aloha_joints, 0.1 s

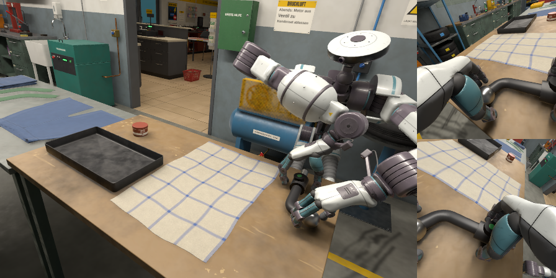R joints 150 25 -116 100 97 -101 168, 745 -106 32, 11 9 -99, -14 -98 -10, 76, tips 21 10 153, 30 106 155, 6 106 155. L joints 116 23 -71 69 100 -61 -8, 902 -63 30, -20 -26 -94, -61 79 -9, 75, tips 21 -10 153, 30 -106 155, 6 -106 154. Torso joints 268. Base. Camera 1525 -160 515, -84 -32 -43, -38 92 7
[2.024, 0.407, -1.231, 1.207, 1.737, -1.069, -0.144, 0.63, 0.021, -0.010, 0.153, 0.030, -0.106, 0.155, 0.006, -0.106, 0.154, 2.612, 0.437, -2.018, 1.741, 1.685, -1.771, 2.934, 0.64, 0.021, 0.010, 0.153, 0.030, 0.106, 0.155, 0.006, 0.106, 0.155, 0.268, 0.000, 0.000, 0.000]

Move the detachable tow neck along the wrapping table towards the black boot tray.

[2.019, 0.407, -1.233, 1.211, 1.735, -1.063, -0.142, 0.63, 0.021, -0.010, 0.153, 0.030, -0.106, 0.155, 0.006, -0.106, 0.154, 2.608, 0.437, -2.018, 1.742, 1.680, -1.768, 2.936, 0.64, 0.022, 0.010, 0.153, 0.030, 0.106, 0.155, 0.006, 0.106, 0.154, 0.267, 0.000, 0.000, 0.000]
